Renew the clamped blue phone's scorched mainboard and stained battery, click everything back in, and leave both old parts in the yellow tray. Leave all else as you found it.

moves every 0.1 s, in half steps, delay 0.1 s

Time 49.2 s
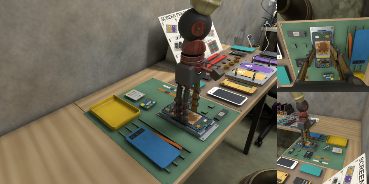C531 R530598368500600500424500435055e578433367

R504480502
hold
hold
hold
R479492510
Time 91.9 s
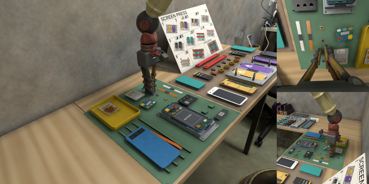C531 R503605420500600500424500435011e568454398

hold
hold
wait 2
R504490500
R504482498500496500537
R508472485500480500500
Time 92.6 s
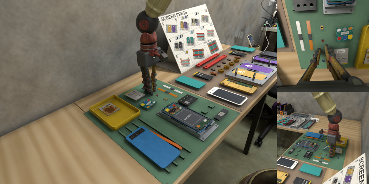C531 R503604420500600500424500435016e569453397

R517470470502460500500
R525472451502444502500
R529476438500434500500
R531476434500432500500
R529474436502432500500
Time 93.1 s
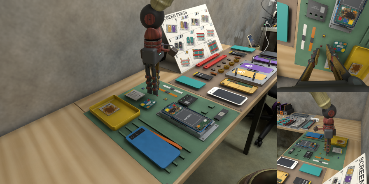C531 R508598409499600501459500409034e572444389

R531482436502432500500
R531490434500432498500
R531494434500432498500
R529494436502432500500
R527496441502436500500
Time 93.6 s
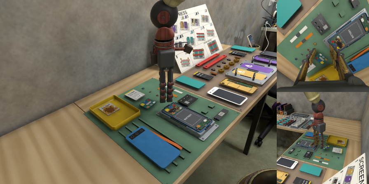C531 R515595391499600502521502402053e575437379

R526498447500440500500
R520502462500446498500
R513504474500456498500
R507504487500474500500
hold
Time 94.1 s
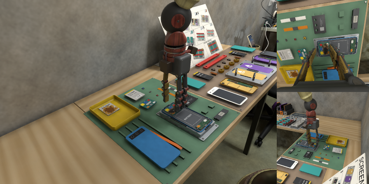C531 R520596380499600502564503423053e575436373

hold
hold
R504504502
R502510502
R502512502
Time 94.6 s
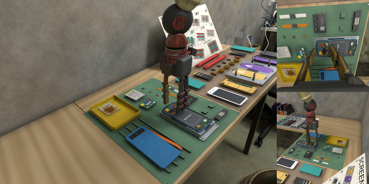C531 R520597380498600502565503424053e575437374

R502506502
R502500502
R500496504
R495496509
R491496513
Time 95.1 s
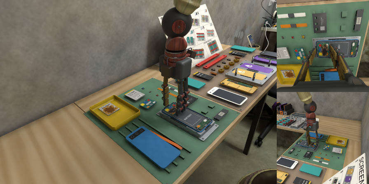C531 R519598381498600502565503424053e574438374

R495494511
R495492509
R495488509
hold
R497490506
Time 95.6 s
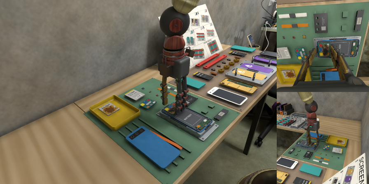C531 R519598381499600501565501424055e574438375

hold
R498496504
R500500502
R500500502
R500500502
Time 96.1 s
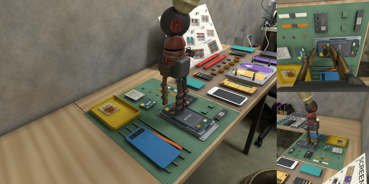C531 R519598381499600501565502424054e574438375

hold
R500498504502500502488
hold
hold
R500498504500500500500
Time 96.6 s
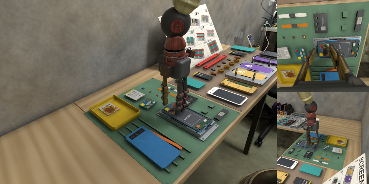C531 R519598381499600502565502424054e574438374

hold
hold
hold
hold
R504496500500500502496
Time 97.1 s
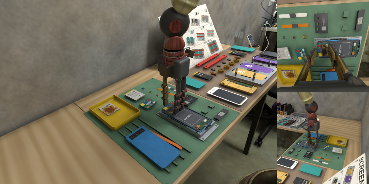C531 R519598382499600502565502424045e574438375

R504492498
R504488500
R502480500
R502476502
R502480502
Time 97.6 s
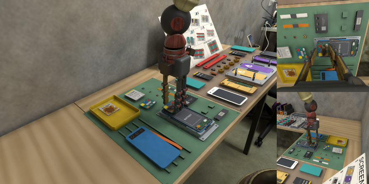C531 R519595381498600502565503424045e575436374

hold
hold
hold
hold
R482490500
R458484501
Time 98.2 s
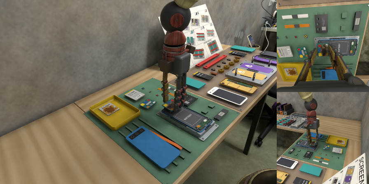C531 R518594381498600502565503424045e575436374

R430480500498500498500
R415484500498498498500
R407488498498498498500
R407492498
R407494498498500500500
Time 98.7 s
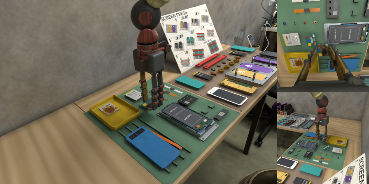C531 R495592381501600500565500424045e567445374

R409498500498500500500
R415504500498498500500
R426508500498498500500
R446510500
R464510500498500502500
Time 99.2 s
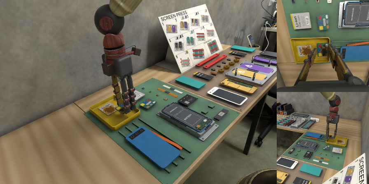C531 R474594381503600498566497425045e558461374

R484504500
R498498502
hold
hold
R502508502500502500500
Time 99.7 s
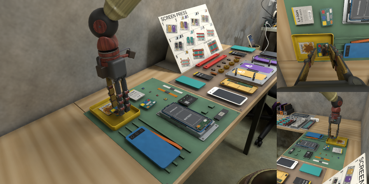C531 R472595381502600498566497425045e557464374

R500518504500504500500
R502524504
R500522504
R502518502
R504514500
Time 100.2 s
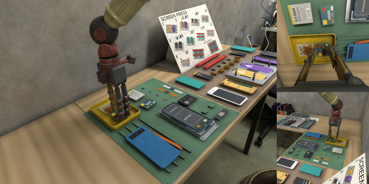C531 R471602381502600498565497424045e556469375

R502506500
R504504500500500500510
R504500502500500500506
hold
hold
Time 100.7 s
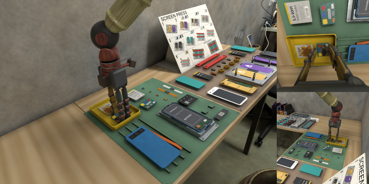C531 R471603381502600498565497424046e555470375

hold
hold
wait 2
R502484500
R502472500
R502460502
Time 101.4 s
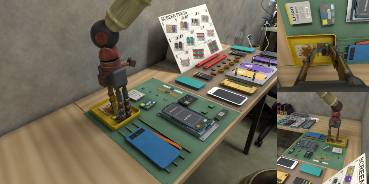C531 R471601381502600498565497424051e556469375

R508458503500500500503
R521464512500498500500
R541476524500494500500
R563490537500492502500
R578496546502490502500
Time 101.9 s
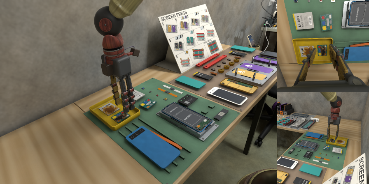C531 R479595385501600498567498426053e560458377

R586504549502490502500
R584510545502490500500
R569518538502492500500
R547518527502494500500
R526512515
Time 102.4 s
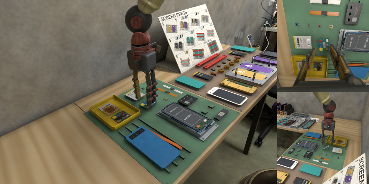C531 R497598396500600500573500432054e566449383

hold
hold
hold
R504506502
R504514502
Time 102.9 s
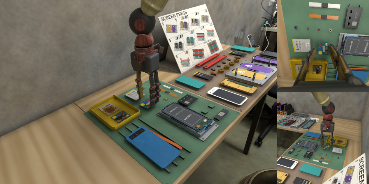C531 R498599397500600500573500432054e566450383

R502516502
R500508500
R502502500
hold
R504496502498502500488
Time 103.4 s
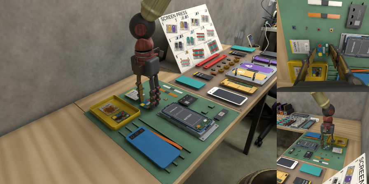C531 R498602397500600500573500432054e566452383

hold
R502498502500500500500
hold
hold
hold
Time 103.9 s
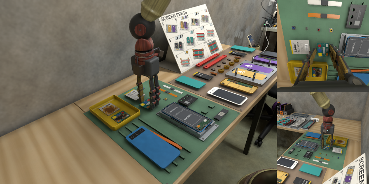C531 R498603397500600500573500432045e565452384

hold
hold
R504494500500500500496
R504492500
R502488500
R502480502
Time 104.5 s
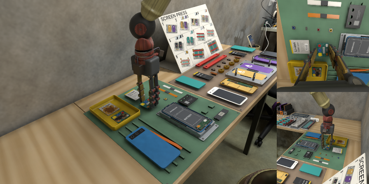C531 R498602396500600500573500432045e566452383

R502476502
R502480502
hold
hold
hold
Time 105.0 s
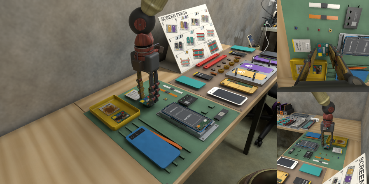C531 R498599397500600500573500432045e567450383

hold
R519482488500502502500
R536470476500504502500
R554470462502508502500
R567484454502510502500
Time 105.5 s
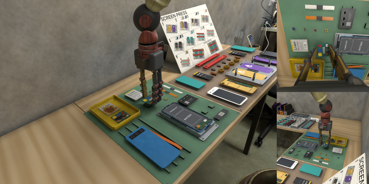C531 R504595392499600501571501429045e570443380

R571496450502510502500
R569500450500510500500
R556504459500508500500
R541508473500506500500
R523512487
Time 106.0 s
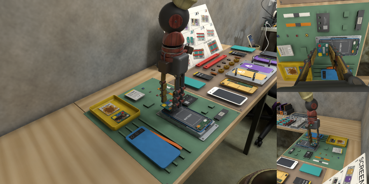C531 R519596381498600503565504424045e576436373

R509516495
R504512500
R504506502500500500510
R504502502500500500505
hold
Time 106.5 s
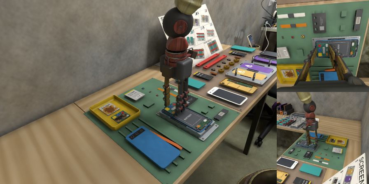C531 R520598380498600503565504424045e575438373

hold
hold
hold
hold
hold
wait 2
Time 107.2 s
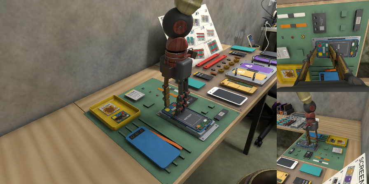C531 R520598380498600503565503424050e575438373

hold
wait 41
R504490500
R504484500500500500490
R502484502498500500460
R504492502498500500460
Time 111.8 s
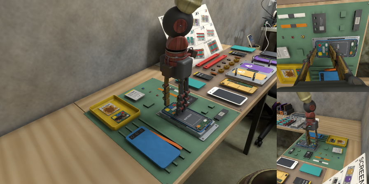C531 R520597380498600503565503424050e576436373

R504496500498500500460
hold
R502498500498500498460
R504498500498500498464
hold
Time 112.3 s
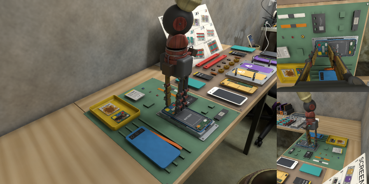C531 R520597379499600501564501424031e575437374

R504498500
R504498500498500498500
R504500500
R502500502
R502502502
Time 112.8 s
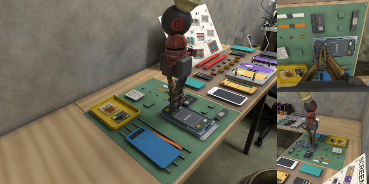C531 R521597379500600500565500424005e575437374

R504506502
R506508499
R506512499
R508516499
R508518499
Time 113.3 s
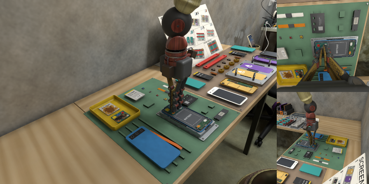C531 R521598379499600500564500424004e574438374

hold
hold
R504506500
R502496502
R502488502
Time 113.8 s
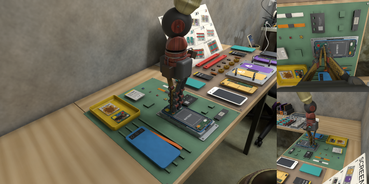C531 R521598379500600500565500424004e574438374

R500482504500502500512
R492480521500520502500
R484484540500540500500
R471488564500556500500
R459490581500566500500
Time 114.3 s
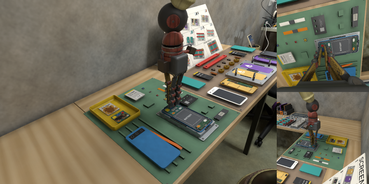C531 R517595387500600500544500410017e574438378

R458496589500568500500
R456498588500568500500
R457500585500568502500
R457500585500568502500
R460506587500568502500
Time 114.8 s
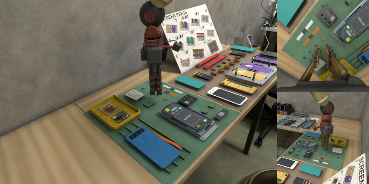C531 R505596409500600499482499402018e571446391

R458508587502568500500
R461512581502564500500
R466512570502560502500
R476514553500554502500
R484512536500544502500
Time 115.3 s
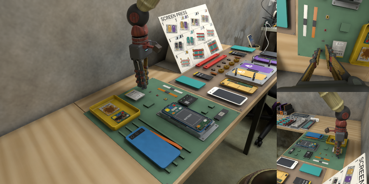C531 R494600429501600499432500427018e567458401

R494506519502526502500
R501500506502510502500
hold
hold
hold
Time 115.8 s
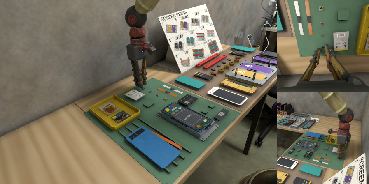C531 R493601431500600500424500435018e566460403

hold
R502498500
R502498500
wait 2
R502504502500502500500
R502514502
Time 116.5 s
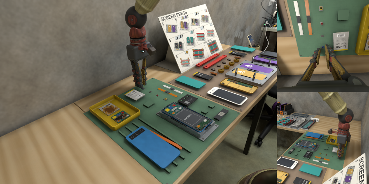C531 R493602431500600500424500435018e566461403

R502516502
R500510502
hold
R504500502500500500492
hold
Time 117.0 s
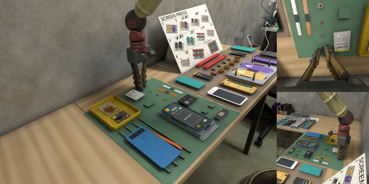C531 R493605431500600500423500436018e566463403

hold
R504500500
hold
hold
hold
R506494501
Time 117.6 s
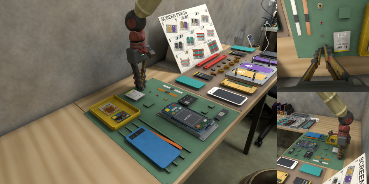C531 R493605431500600500423500436011e565463403

R506490501
R504480502
R502476500
R502480500
hold
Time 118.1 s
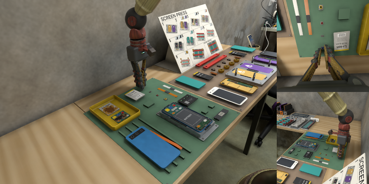C531 R493602431500600500423500436011e566460403

hold
hold
R512488481
R525478455
R538472427
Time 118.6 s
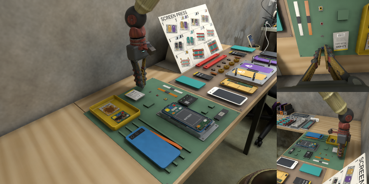C531 R494600429500600500423500436011e567456400

R546474412
R549478404
R549482404498500500500
R550488406
R550492408
